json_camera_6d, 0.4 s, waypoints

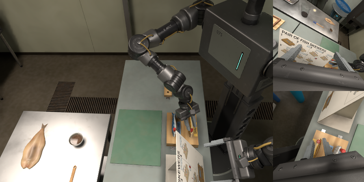R 284 184 1161, 29 87 40, -88 41 -23, 28. L 250 241 748, -70 34 63, -5 -90 43, 110. Base. Camera 1164, -8 -63 -77
{"right": {"position": [0.284, 0.184, 1.161], "rotation": [0.364, 0.281, -0.888, -0.884, 0.405, -0.234], "gripper": 0.028}, "left": {"position": [0.250, 0.241, 0.748], "rotation": [-0.715, -0.266, -0.646, -0.049, -0.903, 0.426], "gripper": 0.110}, "base": [0.000, 0.000, 0.000]}

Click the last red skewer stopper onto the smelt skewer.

{"right": {"position": [0.247, 0.117, 1.152], "rotation": [0.363, 0.281, -0.888, -0.884, 0.406, -0.233], "gripper": 0.028}, "left": {"position": [0.250, 0.241, 0.748], "rotation": [-0.716, -0.267, -0.646, -0.048, -0.903, 0.427], "gripper": 0.110}, "base": [0.000, 0.000, 0.000]}
